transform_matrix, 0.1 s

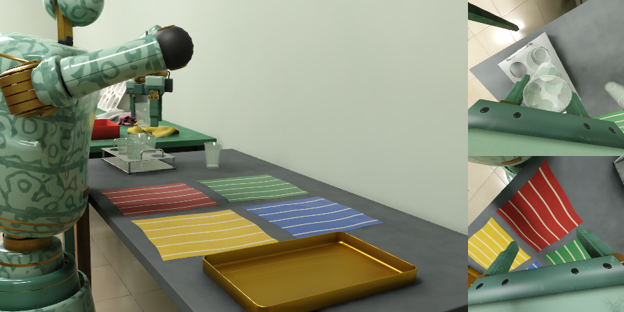R 343 62 218, 0 0 -100, 0 100 0, 110. L 250 539 175, -1 1 -100, 97 -25 -1, 61. Base. Camera 466 -1333 400, 7 98 -20, 100 -6 3
right matrix: -1.000 0.000 -0.002 0.343 0.000 1.000 -0.001 0.062 0.002 -0.001 -1.000 0.218; gripper: 0.110
left matrix: 0.250 0.968 -0.009 0.250 0.968 -0.250 0.006 0.539 0.004 -0.010 -1.000 0.175; gripper: 0.061
base: 0.000 0.000 0.000

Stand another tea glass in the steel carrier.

right matrix: -1.000 0.000 -0.001 0.343 0.000 1.000 0.000 0.061 0.001 0.000 -1.000 0.218
left matrix: 0.251 0.968 -0.015 0.206 0.968 -0.251 0.002 0.529 -0.002 -0.015 -1.000 0.175; gripper: 0.058
